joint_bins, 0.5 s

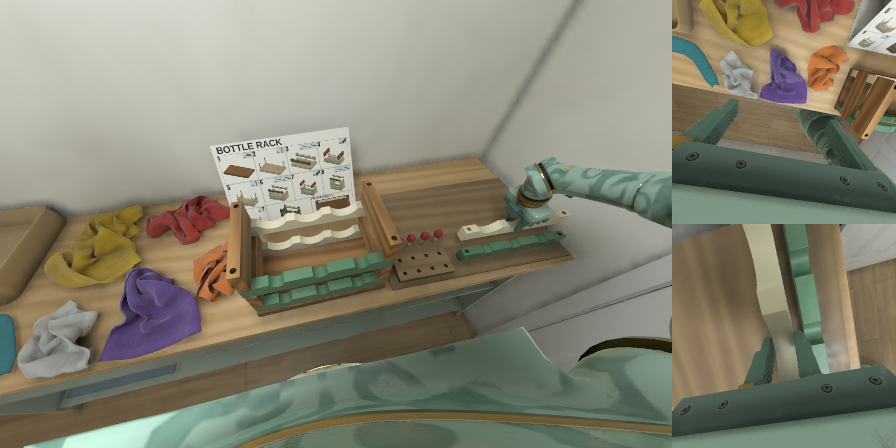R joints 74 67 -106 60 -116 66 74, 416 -645 91, 0 -29 -96, -100 0 0, 26. L joints 130 63 -109 80 154 -135 67, 450 457 470, 0 0 -100, 0 -100 0, 110. Torso joints 438. Base. Camera 109 -15 647, 59 -12 -80, -20 -98 0

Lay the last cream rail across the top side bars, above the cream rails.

165 144 124 194 84 179 155 0 128 128 128 128 128 128 128 255 128 128 128 128
